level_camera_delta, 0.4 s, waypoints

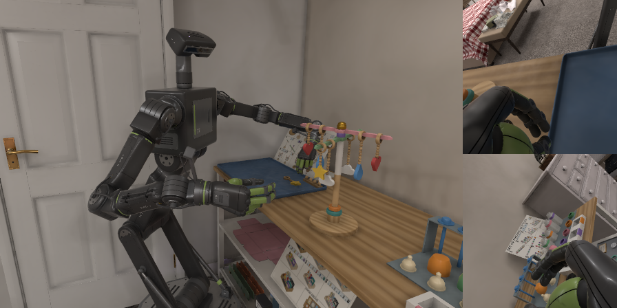R 86 283 726, 84 0 55, 55 8 -83, 30, tips 15 24 125, 24 69 126, 6 69 125, -10 40 66, -22 39 59. L 340 475 1413, -6 99 8, 51 -4 86, 4, tips 16 -41 121, 23 -60 124, 6 -61 123, -10 -40 64, -21 -39 58. Base. Camera 1383, 0 27 96, 100 0 0

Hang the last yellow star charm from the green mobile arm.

R500500500500500500501t500500500i500501500m500499500r500500499l500500500 L484515599491555497518t499513504i501495502m500495502r500500502l500500502 B500500500
